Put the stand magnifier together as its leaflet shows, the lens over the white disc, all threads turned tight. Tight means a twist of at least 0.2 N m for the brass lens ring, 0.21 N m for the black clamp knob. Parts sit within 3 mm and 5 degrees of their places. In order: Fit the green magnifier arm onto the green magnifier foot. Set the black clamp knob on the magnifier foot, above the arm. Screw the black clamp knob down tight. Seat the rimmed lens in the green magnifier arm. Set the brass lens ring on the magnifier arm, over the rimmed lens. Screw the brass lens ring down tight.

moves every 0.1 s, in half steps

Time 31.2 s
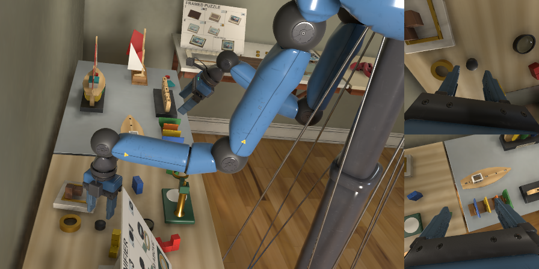C529 R509669599445583511499486599094e615646574 L462709487500600500593500464050e542644485

hold
hold
L500516500
L502534499
L502544499
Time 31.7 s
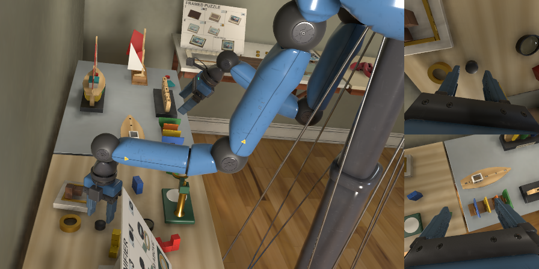C529 R509669599445583511499486599094e615646574 L462714487500600500593500464050e542644485

L500546500502500499490
L501538502
L501524502
L500512500
hold
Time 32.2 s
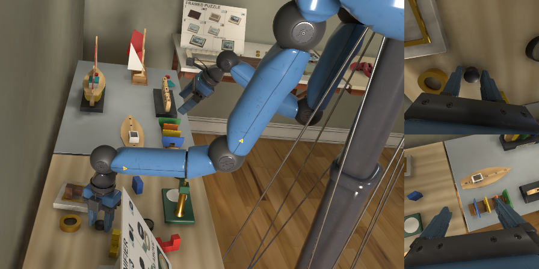C529 R509669599445583511499486599094e615646574 L462722488500600501593500464040e540643485

hold
L500498500500500500460
hold
L500500500
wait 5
L507484502499496504500
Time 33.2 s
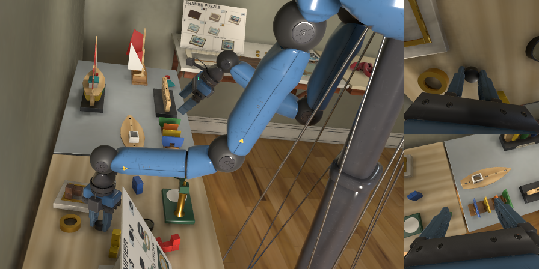C529 R509669599445583511499486599094e615646574 L462721488500600501593500464031e540643485

L517470507500490508500
L535456519503478516500
L552446528506464525500
L565438536509454531500
L570432544514450531500
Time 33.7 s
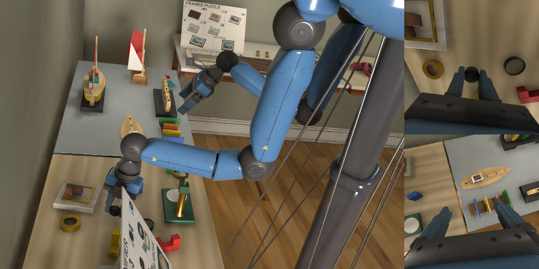C529 R509669599445583511499486599094e615646575 L473709494481598502598519490031e564646484

L570428545518448524500
L570426545519448515500
L574428544518450505500
L579432541517450493500
L592440535514448479500
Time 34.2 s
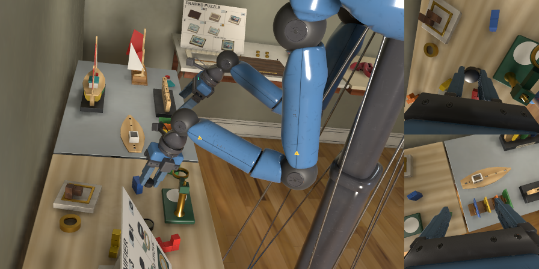C529 R509669599445583511499486599094e615646575 L494688506469595504587527540031e586643475

L601452528511448467500
L596472519503454463500
L585494510499464463500
L558510505498476471500
L532516503499486484500
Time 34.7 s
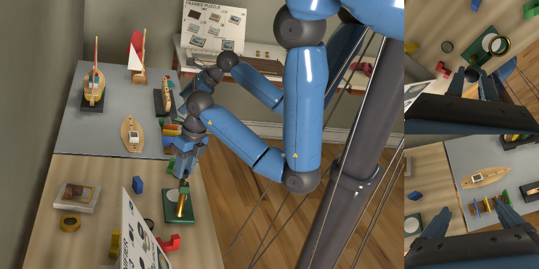C529 R509669599445583511499486599094e615646574 L517683510497600500570502571031e586642470

L515512500
L504504499
hold
hold
L500500500
L500504500
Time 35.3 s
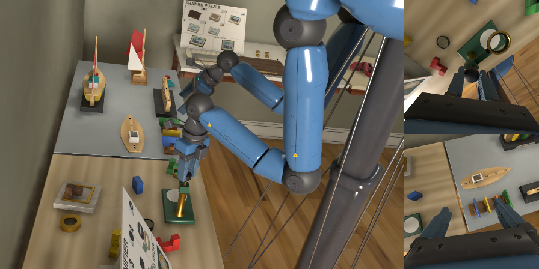C529 R509669599445583511499486599094e615646574 L519684510500600500568500573031e586642470

L500506500499500498500
L499508498
L499510498
L500510500
L500510500
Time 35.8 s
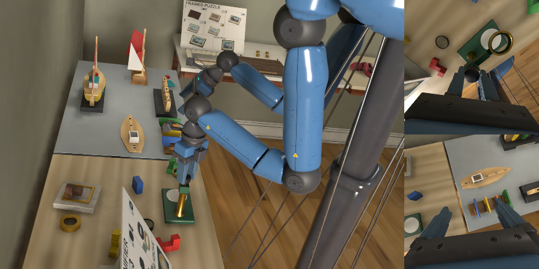C529 R509669599445583511499486599094e615646574 L519687510501600500568500573031e586642470

L500510500
L500510500
L500506500
L500500500
hold
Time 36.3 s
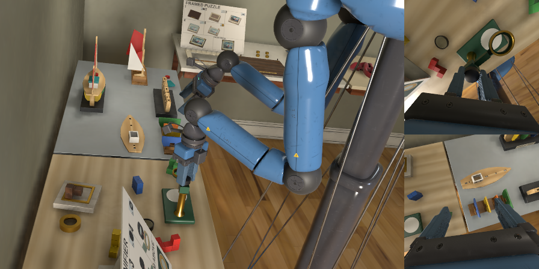C529 R509669599445583511499486599094e615646575 L519688510501600500568500573031e586642470

hold
hold
hold
hold
L500500500500510500500
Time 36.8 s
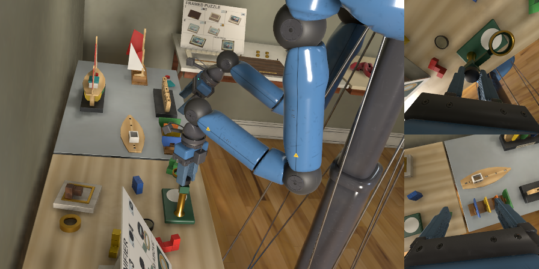C529 R509669599445583511499486599094e615646574 L519688510501600500568500573031e586642470

L500500500501524502500
L500500500501560502500
L500500500500598500500
L500500500500612500500
L501500502500614500500
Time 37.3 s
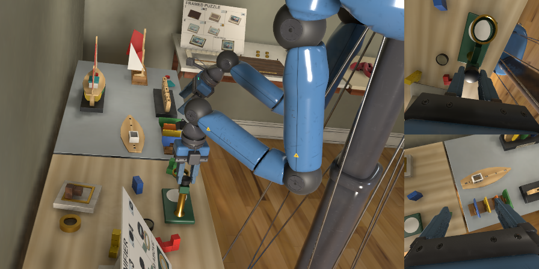C529 R509669599445583511499486599094e615646574 L519688510500600500599500515031e587642470

L501500502500616500500
L500500500500616500500
L500500500500614500500
L500500500500614500500
L500500500500616500500
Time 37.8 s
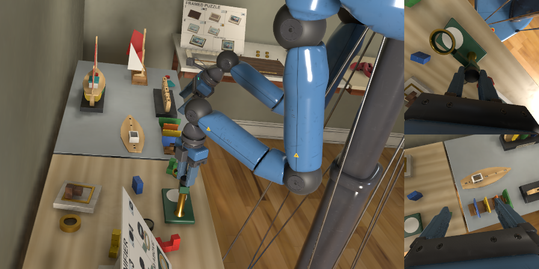C529 R509669600445583511499486599094e615646574 L519688510500600500557500418031e587642470

L500500500500616500500
L500500500500616500500
L500500500500616500500
L500500500500616500500
L500500500500616500500
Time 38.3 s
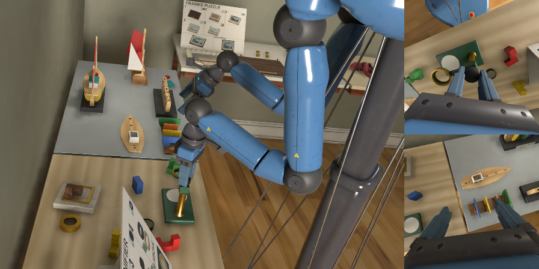C529 R509669599445583511499486599094e615646575 L519688510500600500451500413031e587642470

L500500500500614500500
L500500500500614500500
L500500500500616500500
L500500500498616501500
L500500500498616501500
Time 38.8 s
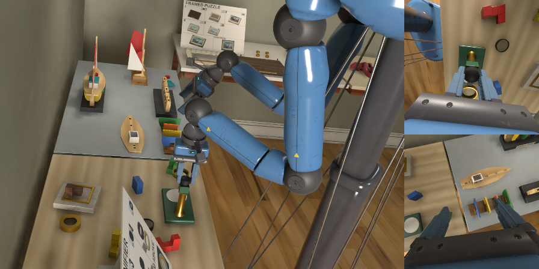C529 R509669599445583511499486599094e615646574 L519688510500600500400500505031e587642470

L500500500500616500500
L500500500500614500500
L500500500500616500500
L500500500500616500500
L500500500500616500500
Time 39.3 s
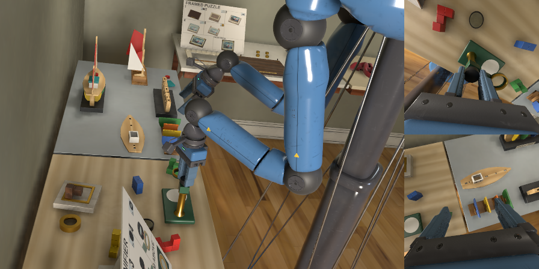C529 R509669599445583511499486599094e615646574 L519688510500600500460500592031e587642469

L500500500500616500500
L500500500500606500500
L500500500500566500500
hold
L500500500500504500500
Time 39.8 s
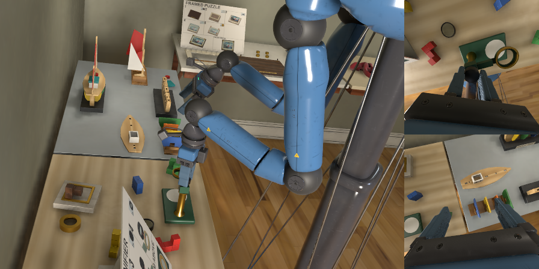C529 R509669599445583511499486599094e615646574 L519688510500600500532500595031e587642470

hold
hold
L500500500500490500510
L500500500500476500509
L500500500500440500500
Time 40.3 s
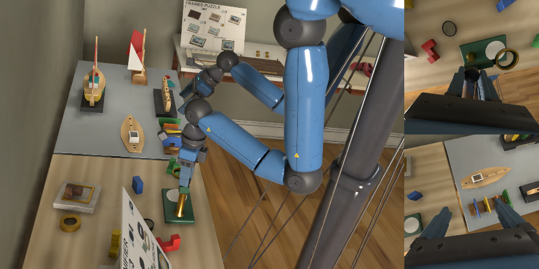C529 R509669599445583511499486599094e615646574 L519688510500600500524500597031e587642470

L500500500500402500500
L500500500500388500500
L500500500500386500500
L500500500500384500500
L500498500500384500500
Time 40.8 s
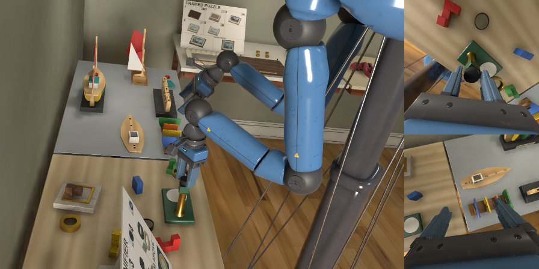C529 R509669599445583511499486599094e615646574 L519688510500600500429500570040e587642469

L500498500500384500500
L500500500500386500500
L500500500500386500500
L500500500500384500500
L500500500500384500500
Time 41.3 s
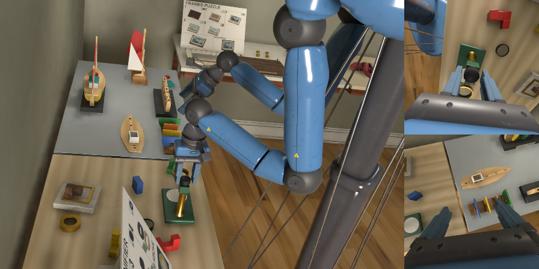C529 R509669599445583511499486599094e615646574 L519688510500600500405500467040e587642469

L500500500500386500500
L500498500500386500500
L500498500500384500500
L500500500500384500500
L500500500500384500500
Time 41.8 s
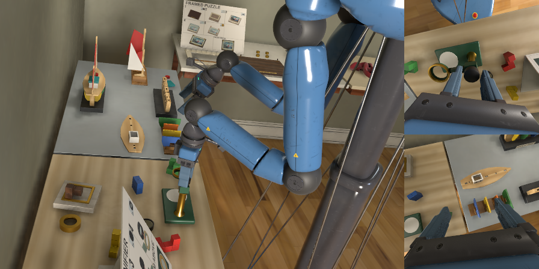C529 R509669599445583511499486599094e615646574 L519688510500600499487499401040e586642470

L500500500501384502500
L500500500501386502500
L502500499502386499500
L502500499502384499500
L500498500500384500500
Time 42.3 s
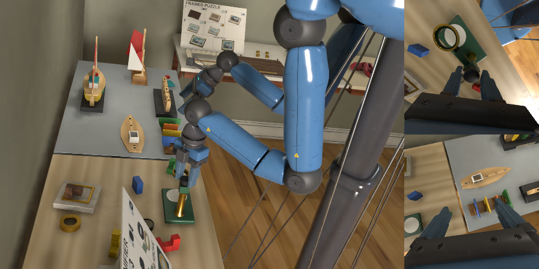C529 R509669599445583511499486599094e615646574 L519688510500600500583500445040e587642470

L500498500500386500500
L500500500500386500500
L500500500500384500500
L500500500500384500500
L500500500500392500500
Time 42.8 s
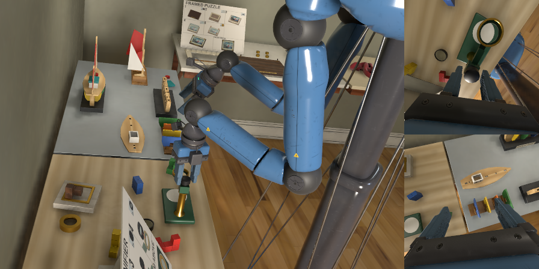C529 R509669599445583511499486599094e615646574 L519688510500600500587500550040e587642470

L500500500500434500500
hold
hold
L500498500500500500500
hold
L500500500500502500460
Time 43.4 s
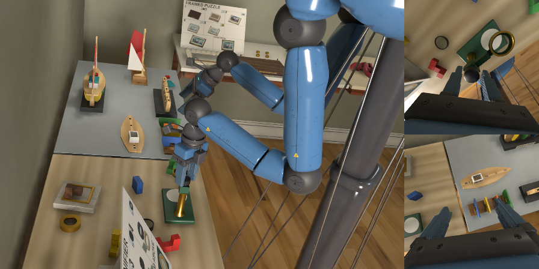C529 R509669599445583511499486599094e615646574 L519688510500600500568500573040e586642470

L502500499500510500500
L502500499500524500500
L502500499500560500500
L500500500500596500500
L500500500500612500500
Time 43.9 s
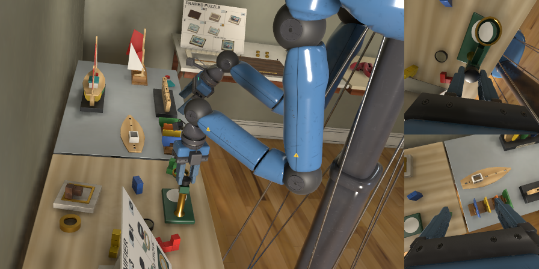C529 R509669599445583511499486599094e615646574 L519688510500600500597500525031e587642470

L500500500500616500500
L500500500500616500500
L500500500500614500500
L500500500500616500500
L502500499500616500500
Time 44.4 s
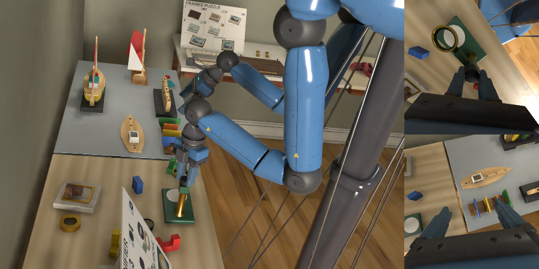C529 R509669599445583511499486599094e615646574 L519688510500600500565500424031e587642470

L502500499500616500500
L502500499500616500500
L502500499500614500500
L502500499500614500500
L502500499500616500500
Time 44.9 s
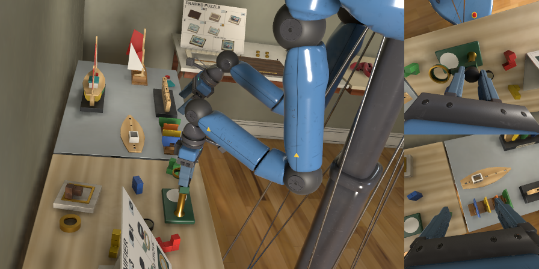C529 R509669600445583511499486599094e615646575 L519688510500600500462500408031e587642469

L502500499500616500500
L502500499500616500500
L502500499500616500500
L502500499500616500500
L502500499498614501500
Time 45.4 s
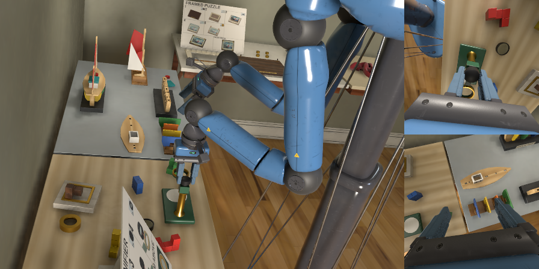C529 R509669600445583511499486599094e615646574 L519688510500600500400500494031e587642469

L502500499498614501500
L502500499500616500500
L500500500500616500500
L500500500500610500500
L500500500500582500500
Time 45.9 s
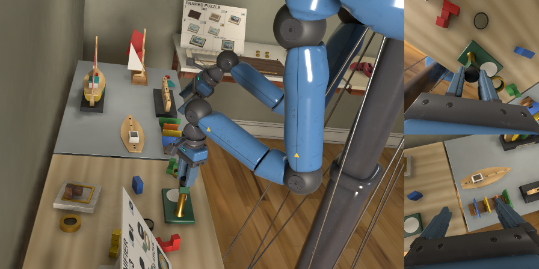C529 R509669599445583511499486599094e615646574 L519688510500600500445500584031e587642469

L500500500500554500500
L500500500500542500500
L500500500500538500500
L500500500500538500500
L500500500500542500500
